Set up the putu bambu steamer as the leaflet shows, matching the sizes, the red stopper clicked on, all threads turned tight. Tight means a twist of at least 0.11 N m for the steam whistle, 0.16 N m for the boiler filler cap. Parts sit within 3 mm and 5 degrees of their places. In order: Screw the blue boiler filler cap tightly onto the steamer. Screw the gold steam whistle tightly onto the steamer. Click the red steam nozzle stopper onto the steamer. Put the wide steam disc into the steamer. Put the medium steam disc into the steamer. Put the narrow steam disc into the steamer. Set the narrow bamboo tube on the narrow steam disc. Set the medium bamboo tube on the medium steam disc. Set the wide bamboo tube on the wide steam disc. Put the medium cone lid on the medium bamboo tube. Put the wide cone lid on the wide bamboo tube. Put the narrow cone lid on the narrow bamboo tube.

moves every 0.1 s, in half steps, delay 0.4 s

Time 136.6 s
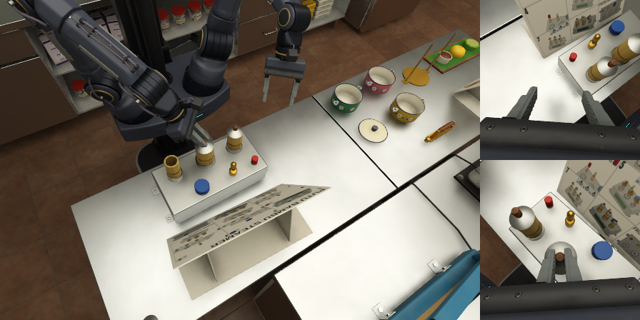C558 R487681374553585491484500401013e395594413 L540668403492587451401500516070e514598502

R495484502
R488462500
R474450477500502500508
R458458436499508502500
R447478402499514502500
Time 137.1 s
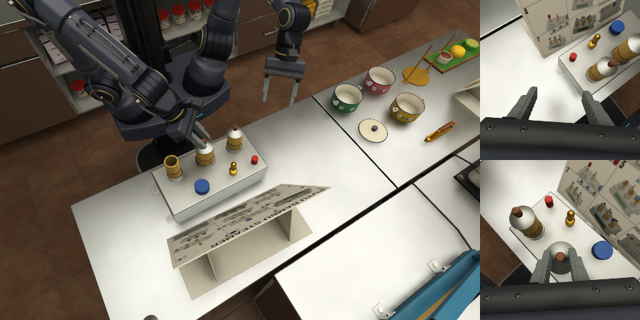C558 R487681374552585491484500401026e395594413 L540668403492587451401500516070e514598502

R446498386499520502500
R449516381499524502500
R454524381499524502500
R455530379500524500500
R457532383498524499500
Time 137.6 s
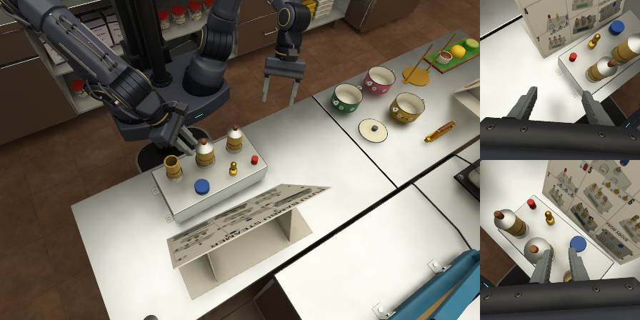C558 R478672360551585488477500403032e389595413 L540668403492587450401500516070e514598502

R456534380498524499500
R455534379498524499500
R456536380496524498500
R461538385496524498500
R461540385496524498500
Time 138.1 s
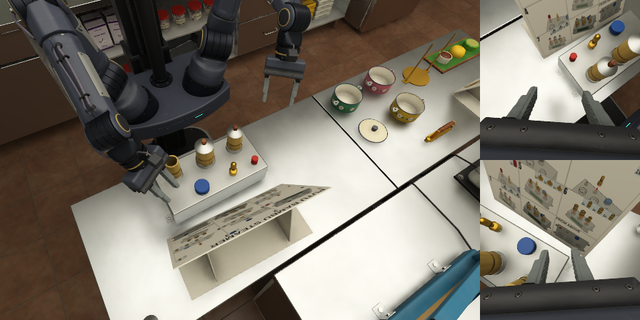C558 R466679329547585477457500410034e401596405 L540668403492587450401500516070e514598502

R462542383497524496500
R465544385496524495500
R466550383496524495500
R473554392496520495500
R480558400496518495500
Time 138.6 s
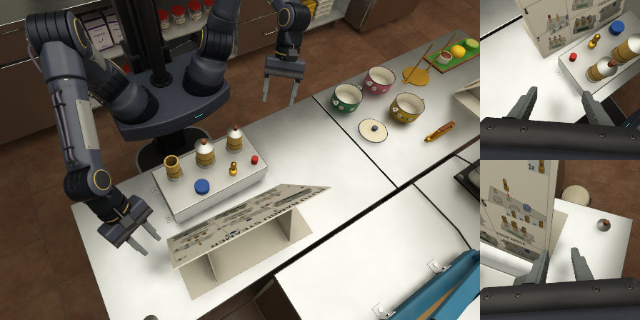C558 R456690298542585467439499421034e413604387 L540668403492586450401500516070e514598502

R490556419496514495500
R500544450
R506526476
hold
hold
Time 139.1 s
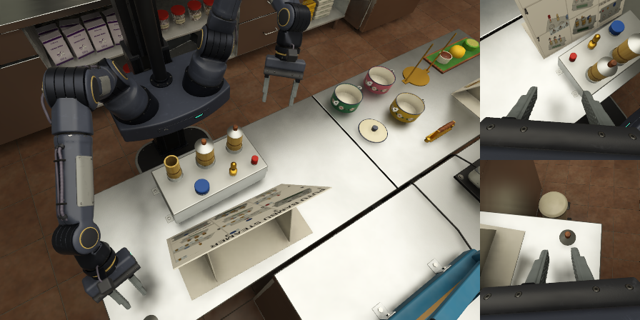C558 R448704269538582458426500433034e418621367 L540668403492586450401500516070e514598502

hold
hold
hold
R508516493
R517534482
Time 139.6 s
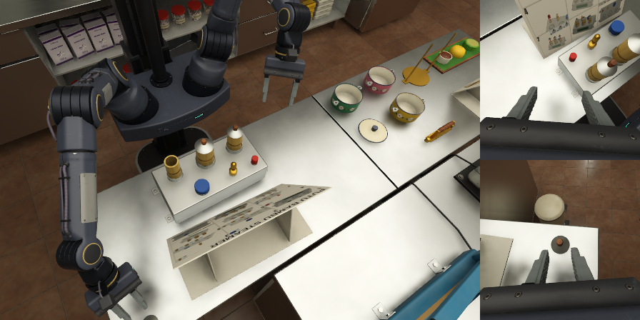C558 R449709264538581456425500434034e419629361 L540668403492587451401500516070e514598502

R523550474
R524552472
R519542478
R512528486
hold
R502502501
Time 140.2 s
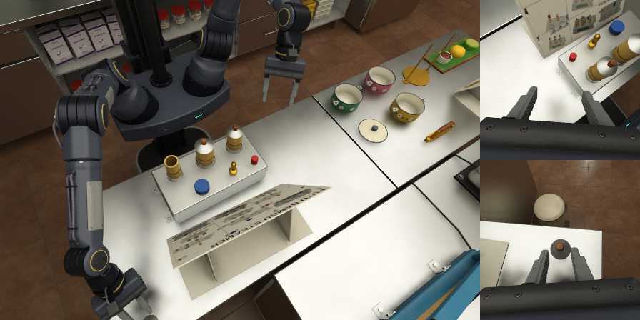C558 R452715261538582457425500434034e422635358 L540668403492587451401500516070e514598502

hold
R499498502499500502473
R499498502
hold
hold
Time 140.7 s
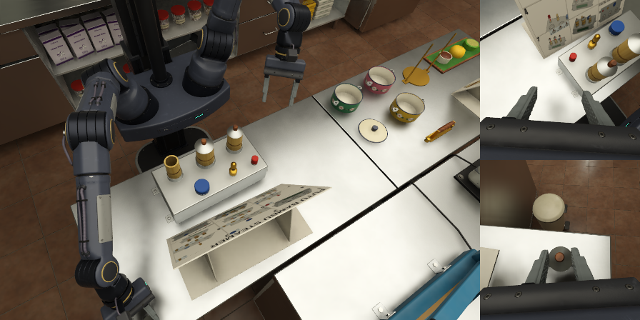C558 R455722257538581456425500434034e423642354 L540668403492587451401500516070e514598502

hold
hold
hold
hold
R494480506
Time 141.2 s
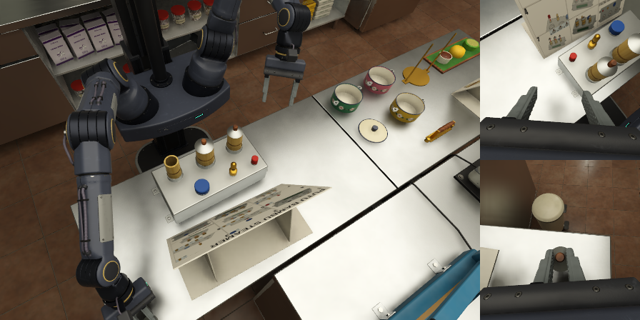C558 R455722257537582456425499434015e424642355 L540668403492587451401500516070e514598502

R491458516
R490428535502494501500
R491416559502488501500
R493412579504482502500
R501422594504478502500
R506432601503476504500
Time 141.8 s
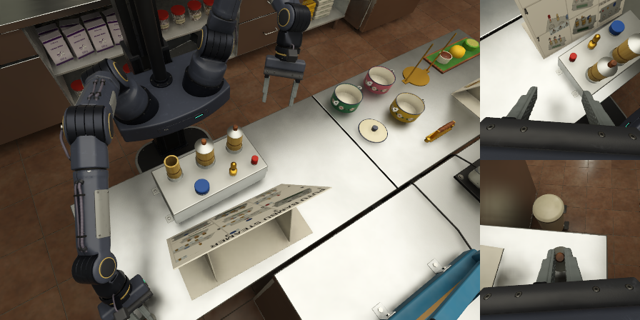C558 R454717259538582456425499434014e423639356 L540668403492587451401500516070e514598502

R509440608504476502500
R510444615504476502500e474432572
R512450616502476501500
R513454617502476501500
R513458617502476501500
